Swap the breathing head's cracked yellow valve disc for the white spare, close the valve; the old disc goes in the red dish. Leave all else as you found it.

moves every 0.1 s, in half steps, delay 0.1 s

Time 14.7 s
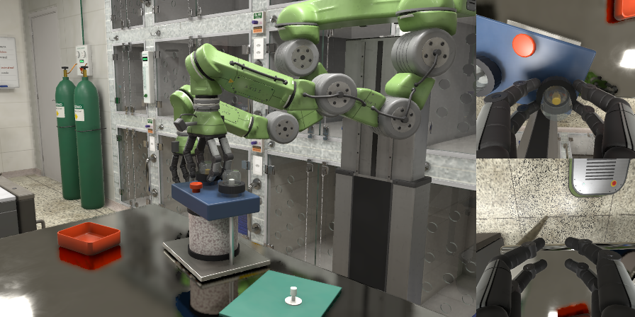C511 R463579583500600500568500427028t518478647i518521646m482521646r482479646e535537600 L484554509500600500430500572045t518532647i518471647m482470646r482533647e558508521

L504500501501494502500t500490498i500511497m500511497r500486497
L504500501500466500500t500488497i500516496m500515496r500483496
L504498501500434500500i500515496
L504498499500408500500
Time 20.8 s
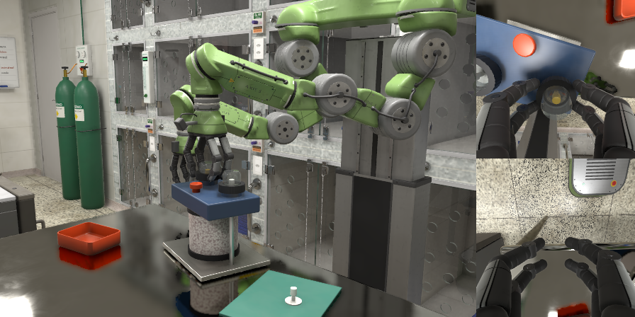C511 R463579583500600500568500427028t518478647i518521646m482521646r482479646e535538600 L484554509500600500430500572045t518531646i518470646m482470646r482532647e558508521

Lt500497499i500504499r500495499
L504498501500496500500t500491499i500509498m500508498r500487498
L503498501500470500500t500487498i500514497m500513497r500482496
L503498501500438500500m500513496
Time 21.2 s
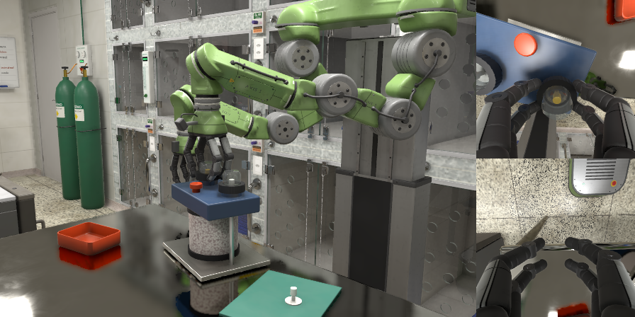C511 R463579583500600500568500427028t518478647i518521646m482521646r482479646e535538600 L484554509500600500428500569042t518530646i518472646m482472646r482531646e559508521

L504498501500410500500m500514496
L504498499500394500500i500514496
L504498499500386500500
L504498499500384500500e496508499
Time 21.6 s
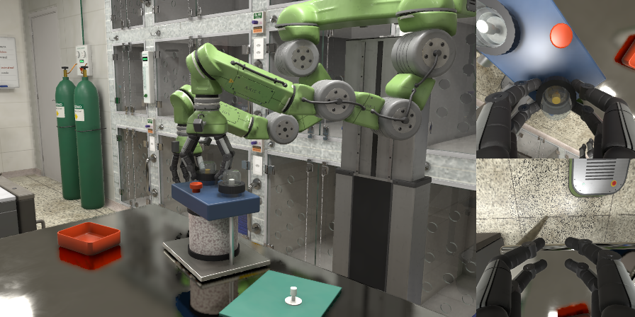C511 R463579583500600500568500427028t518478647i518521646m482521646r482479646e535538600 L484554509500600500401500510041t519529647i518472646m482472646r482530646e558512521

L504498499500384500500
L504498499500384500500e496498499
L504498499499384498500e496494499
L503498497499384498500e496494499
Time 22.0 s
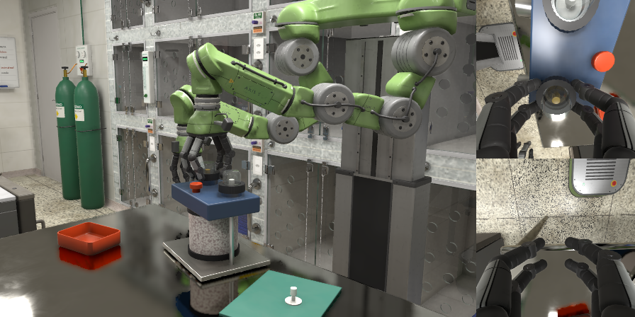C511 R463579583500600500568500427028t518478647i518521646m482521646r482479646e535537600 L484554509500600500426500433041t519529647i518472646m482472646r482530646e557514521

L503498497500384500500e496498499
L503498497500384500500e497496499
L504498499500384500500e497498499
L506498498500384500500e496500499
